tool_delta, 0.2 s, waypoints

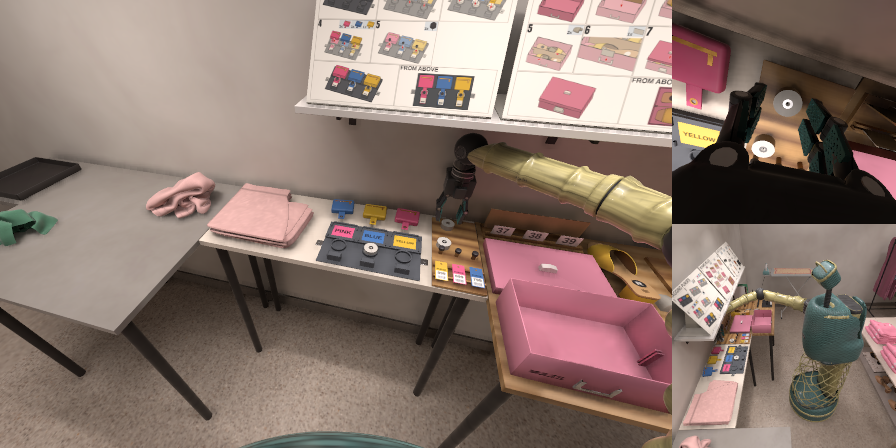R 376 575 730, 0 100 -1, 97 0 -25, 55. Base. Camera 638, 0 64 76, 100 0 0

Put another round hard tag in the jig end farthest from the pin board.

R501500504500500501500
